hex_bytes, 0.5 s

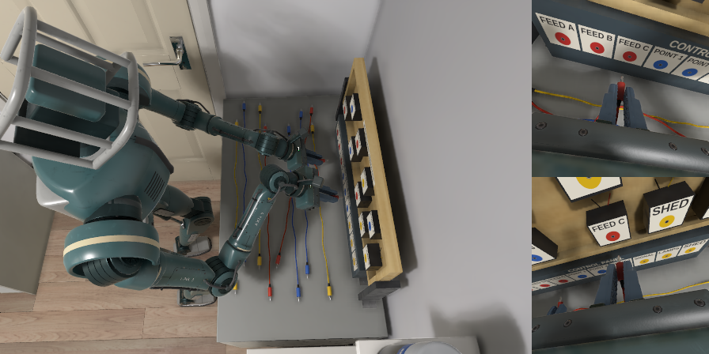R 165 998 413, 80 61 0, -1 1 -100, 11. L 146 1110 592, 80 60 5, 6 0 -100, 11. Base. Camera 1173, -2 90 43, 100 3 0

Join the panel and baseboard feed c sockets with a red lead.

8BD7E68EC8598137AAFF08AA8369067BA80183EFD2800800800
